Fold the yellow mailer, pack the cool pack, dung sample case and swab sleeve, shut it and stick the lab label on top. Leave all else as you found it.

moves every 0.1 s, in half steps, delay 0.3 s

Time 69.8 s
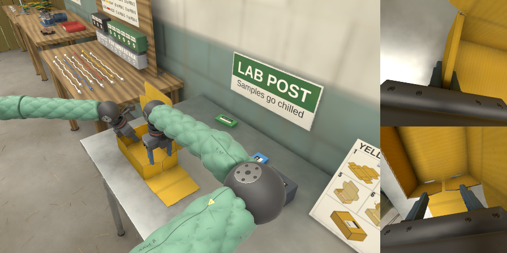C536 R468679440500600501582499558069e525601330 L434695491536589526558500419009e289638472

R504472494500506500500 L508534504507500491500
R508448488500512500500 L511526507507502491500e504514500
R514458480500522500500 L513526506e504514500
R519488470500534500460 L511524507e500514500
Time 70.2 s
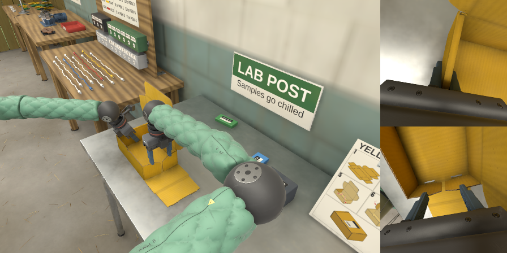C536 R468679440500600500582499557068e525601330 L434695491536590526558500419009e289638472

R522504466500538500460
R524506468501538502460e513498476
R520506469501538502460e511492477
R522506466500538500472
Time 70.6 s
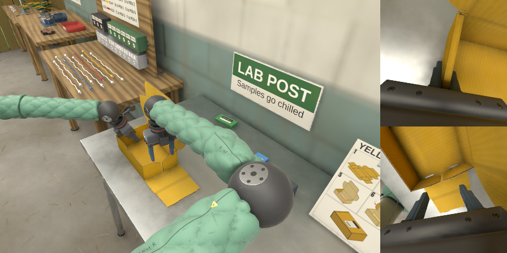C536 R471673436501600500592499540056e527597325 L435695491536590526558500418009e289637472

R520506467500538500500
R522506468500538500500
R522508466500538500500
R520506467498538501500e509498478
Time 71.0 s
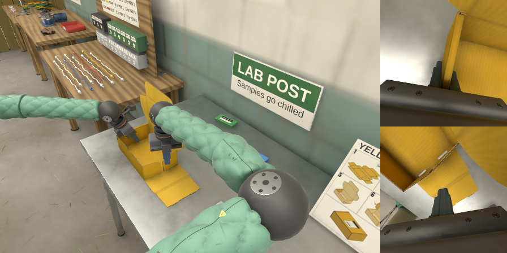C536 R475675429500600501599500512000e530594318 L435695492536590526557501418009e289636472

R520506469498538501500e509496478
R520506469500538500500e510498475
R522508466500538500500e511500472
R522506466500538500500
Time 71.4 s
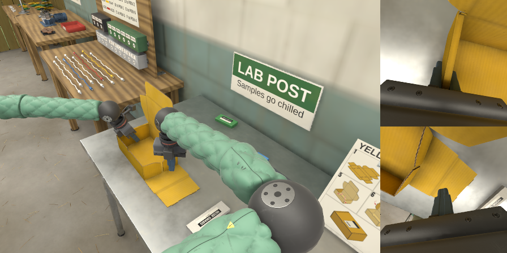C536 R480676422500600500599500483000e533594311 L435695492536590526557501418009e289637472

R522506468500538500500
R522506468500538500500
R520506467500538500500
R520508467500538500500e507498474
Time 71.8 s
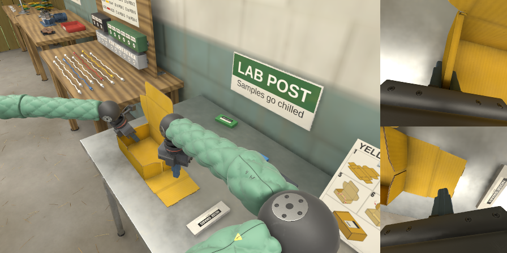C536 R484678415500600500590500456000e535592304 L435695492536590526557501418009e289637472

R522514468498538501500e508502476
R520522469498536501500e508506480
R517544472500530500500e510520488
R512562481500522500500e510530498
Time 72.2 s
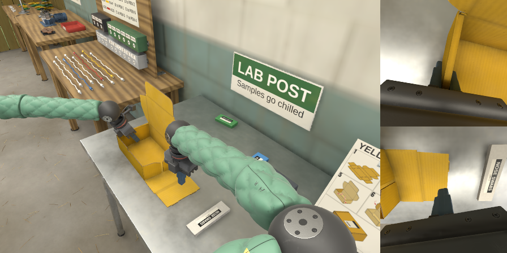C536 R489680409500600500573500432000e537592297 L435695492536590526557501418009e289637472

R507566489500512500500e508534510
R502554495500504500500e506530515
R499530498e504522511
R499510498e501510508
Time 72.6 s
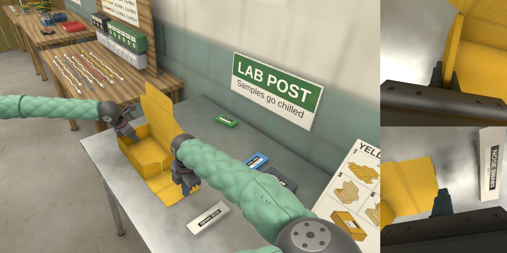C536 R492691404500600500558500418000e539595294 L435695492536590526557501418009e289637472

hold
hold
hold
hold
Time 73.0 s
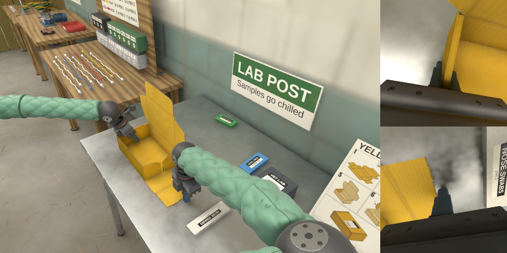C536 R492697403500600500557500418000e540598295 L435695492536590526557501418009e289637472

R501500502
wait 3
R499502498
R500506500500502500500
R497506503
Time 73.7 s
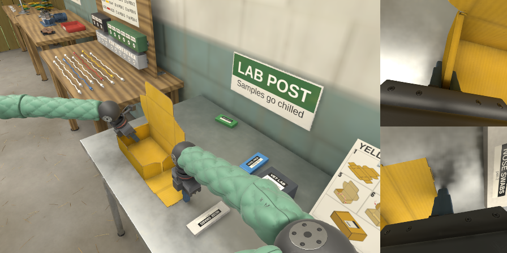C536 R492697404500600500557500418000e540598295 L435695492536590526557501418009e289636472

R495502508
R493500509
R495498508
R494496507
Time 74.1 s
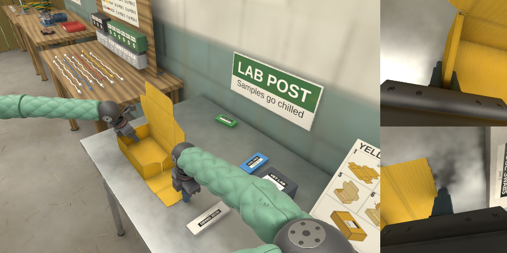C536 R492698405500600500556500417000e539599296 L435695492536590526557501418009e289637472

R494492507
R494482507
R493472509
R488460515e494488507
